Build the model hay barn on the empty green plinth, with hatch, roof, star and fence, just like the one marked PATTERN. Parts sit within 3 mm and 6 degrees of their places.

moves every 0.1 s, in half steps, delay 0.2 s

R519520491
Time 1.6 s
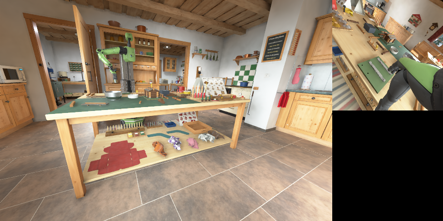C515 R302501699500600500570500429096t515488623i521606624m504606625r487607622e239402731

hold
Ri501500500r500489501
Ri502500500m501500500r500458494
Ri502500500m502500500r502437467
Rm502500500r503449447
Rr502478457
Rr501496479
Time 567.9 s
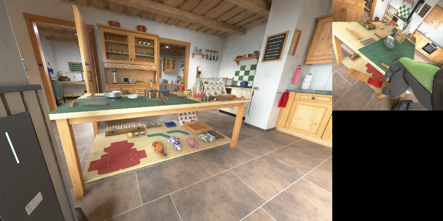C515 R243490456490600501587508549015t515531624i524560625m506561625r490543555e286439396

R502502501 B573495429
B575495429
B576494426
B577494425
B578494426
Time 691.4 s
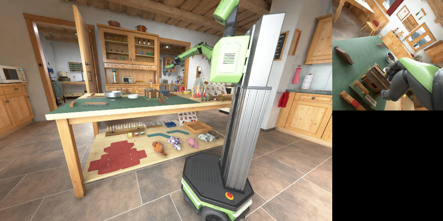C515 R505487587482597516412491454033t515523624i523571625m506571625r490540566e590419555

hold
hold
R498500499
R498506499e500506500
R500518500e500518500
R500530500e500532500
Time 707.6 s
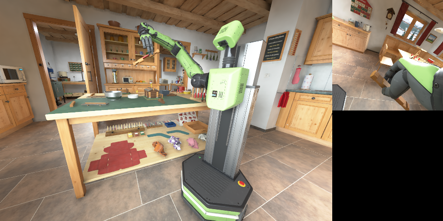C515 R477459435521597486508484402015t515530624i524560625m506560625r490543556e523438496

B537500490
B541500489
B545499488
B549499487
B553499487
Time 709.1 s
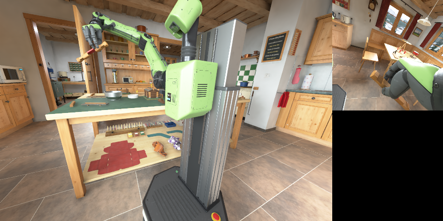C515 R407459404518597483493484401015t515530624i524560625m506560625r490543556e462438458

R498500499 B578498480
B578498480
B578498481
B578499483
B577499482
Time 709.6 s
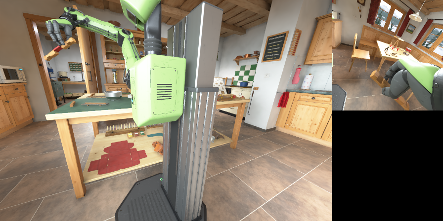C515 R377459395517597482486484402015t515530624i524560625m506560625r490543556e438438446

B576499481
B575498480
B574498481
B572499483
B570499485
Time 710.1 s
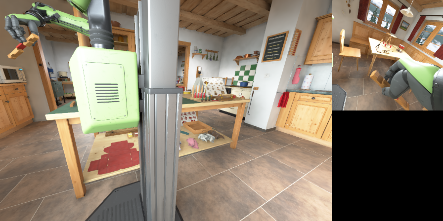C515 R343459387516597481479484403015t515530624i524560625m506560625r490543556e407438434

B567499483
B564499483
B561499485
B558499486
B555499487
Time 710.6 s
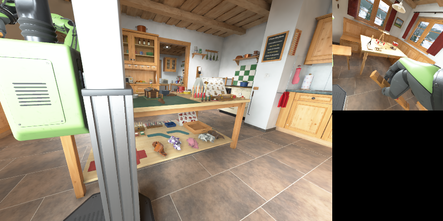C515 R312459381515597480474484405015t515530624i524560625m506560625r490543556e379438424

B551499488
B547499489
B542499490
B539499491
B534499493
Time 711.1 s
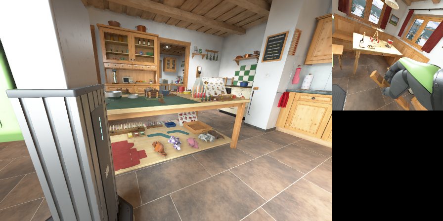C515 R287459378514597479469485406015t515530624i524560625m506560625r490543556e353438417

B530500494
B524500495
B519500495
B515500495
B510500497
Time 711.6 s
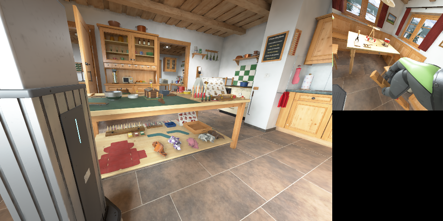C515 R275459377513597479467485407015t515530624i524560625m506560625r490543556e343438415

B505500498
hold
hold
hold
hold
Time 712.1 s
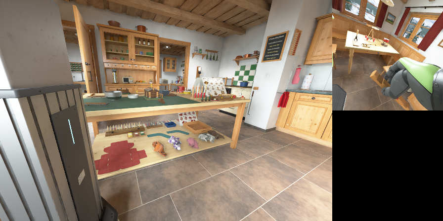C515 R272459377513597479466484407015t515530624i524560625m506560625r490543556e339438414

hold
B502500499
B507500495
B513500489
B520500484
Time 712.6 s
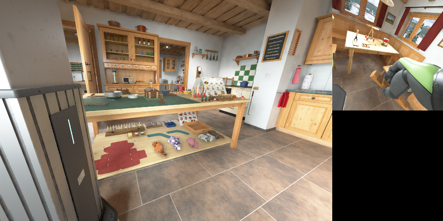C515 R272459377513597479466484407015t515530624i524560625m506560625r490543556e339438414

B526500480
B533499475
B539499469
B544499465
B549498461
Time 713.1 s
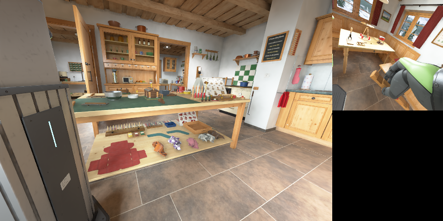C515 R262459384511597478458484411015t515530624i524560625m506560625r490543556e332438414

B554498456
R499500502 B559498453
B563497450
B566497446
B569497445
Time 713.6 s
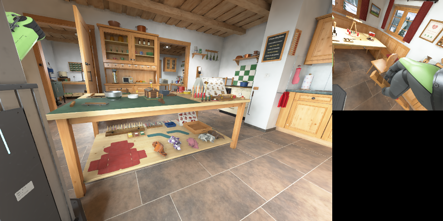C515 R247459396508597477446484417015t515530624i524560625m506560625r490543556e322438416

B571496443
B574496439
B575496440
B576496440
B576495438
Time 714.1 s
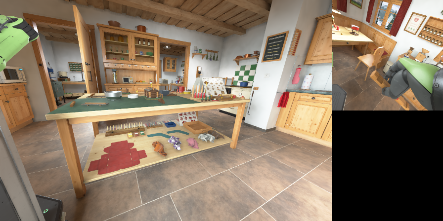C515 R228459420502597475428484432015t515530624i524560625m506560625r490543556e304438422

R502498501 B576495438
B575495441
B574496443
B572496444
B569496445
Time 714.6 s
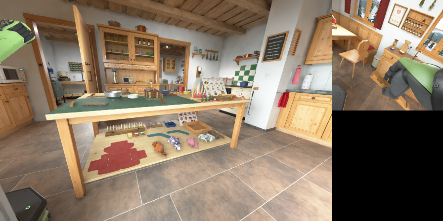C515 R215459446497597476415484450015t515530624i524560625m506560625r490543556e290438432

B566496447
B563496450
B559497454
B554497458
R501500498 B549498462
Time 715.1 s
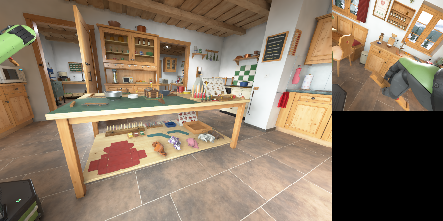C515 R209459469493597476407485466015t515530624i524560625m506560625r490543556e281438441

B545498465
B539498470
B533499475
B527499482
B520499486
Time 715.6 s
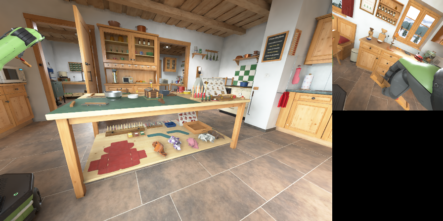C515 R207459489489597478403484479015t515530624i524560625m506560625r490543556e274438451

R499500497 B514499490
B507499495
B504499497
B505499494
B511499489
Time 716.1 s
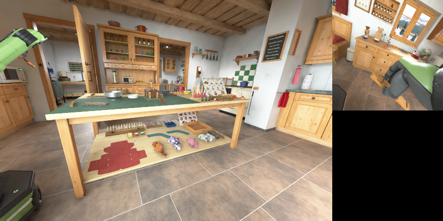C515 R206459493489597478403484482015t515530624i524560625m506560625r490543556e271438454

B518499485
B524499482
B530499480
B536499477
R499500502 B542499473
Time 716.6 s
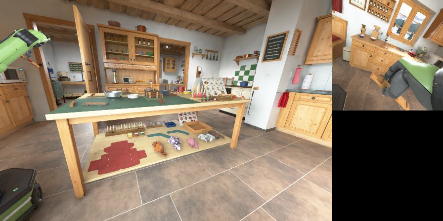C515 R208459499487597479402484488015t515530624i524560625m506560625r490543556e271438456

B547499469
R499500502 B552498464
B557498459
B560498457
B563498454
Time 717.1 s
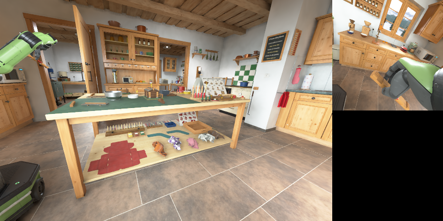C515 R210459520484597481401484503015t515530624i524560625m506560625r490543556e266438468

B567498450
B570497446
B573497443
R502500501 B574497442
B575496442
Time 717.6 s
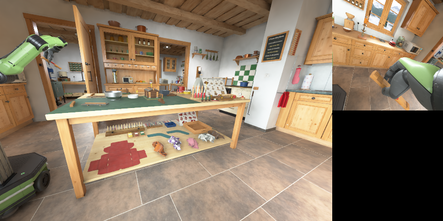C515 R216459546481597484404484521015t515530624i524560625m506560625r490543556e262438484

Rt503519494i497489496m500491496 B576496439
B577496440
B576496441
B575496440
B573496442
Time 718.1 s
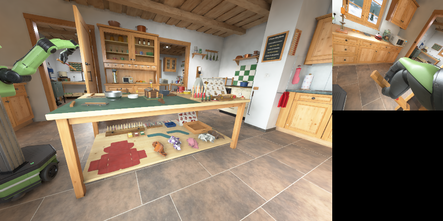C515 R229459570478597488409484539015t515530624i522560625m506560625r490543556e261438499

B571496444
B569496446
B566497449
B563497452
B559497454
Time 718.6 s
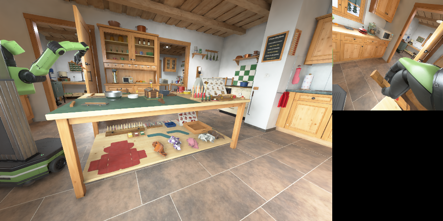C515 R248459593476597493421484559015t515530624i522560625m506560625r490543556e264438519

B554497458
B550498462
B545498467
B539499471
B534499475
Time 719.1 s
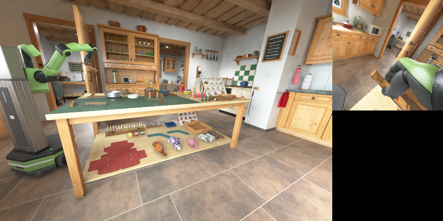C515 R265459607475597497431484570015t515530624i522560625m506560625r490543556e269438530

B528499480
R498500499t501519494i499490497 B521499484
B515499490
B509500494
hold
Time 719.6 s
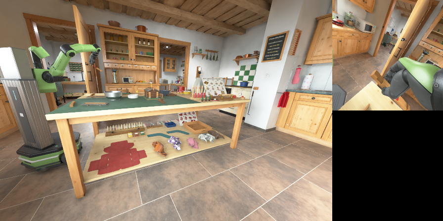C515 R273459613475597499436484575015t515530624i522560625m506560625r490543556e271438536

hold
hold
hold
R499500502
hold
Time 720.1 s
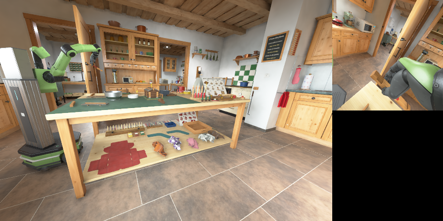C515 R273459613475597499436484575015t515530624i522560626m506560625r490543556e272438537

hold
hold
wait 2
B500500508
B500500523
B500500540
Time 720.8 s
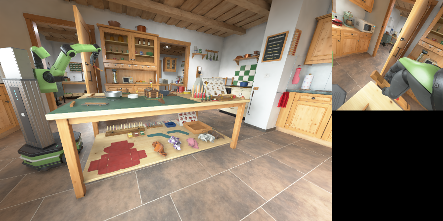C515 R273459613475597499436484576015t515530624i522560626m506560625r490543556e272438537

R498502504 B500500548
B500500543
R498500499 B500500526
hold
R502498496t500519494
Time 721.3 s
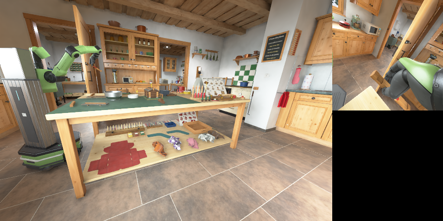C515 R264459626476597496427485567015t515530624i522560626m506560625r490543556e272438550

hold
hold
hold
hold
R505504509502502501500
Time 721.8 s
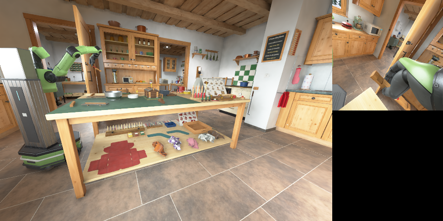C515 R263459627476597496426484566015t514530624i522560626m506560625r490543556e272438551

R510510522503504499500
R522520538504506500500
R531530553505510498500
R541540565508512497500
R549546570509516495500
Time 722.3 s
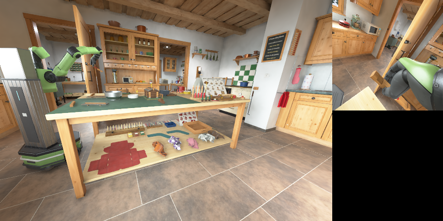C515 R265461631476597498428483568015t514530624i522560626m506560625r490543556e272439554

R556552571508516493500
R558556570508516493500
R558558566507516490500
R561558560508516488500
R564560557506516487500
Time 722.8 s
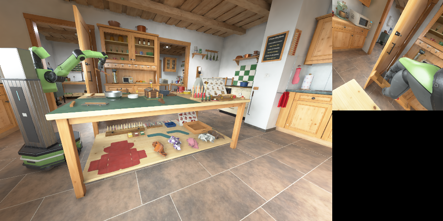C515 R280476651481598508438482576015t514530624i522560626m506560625r490543556e276444568

R567564552507518485500
R569566546505516485500
R569568542504516482500
R570570536504516482500
R571570532502514481500
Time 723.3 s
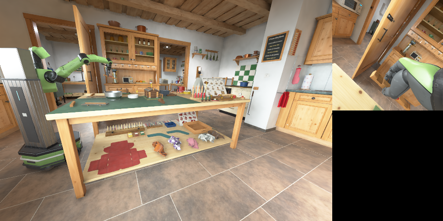C515 R298493664494599514447485583015t514530624i522560626m506560625r490543556e279451579

R574570525501514478500
R574570520501514478500
R574574516499514478500
R569574511499512478500
R550572507498508479500
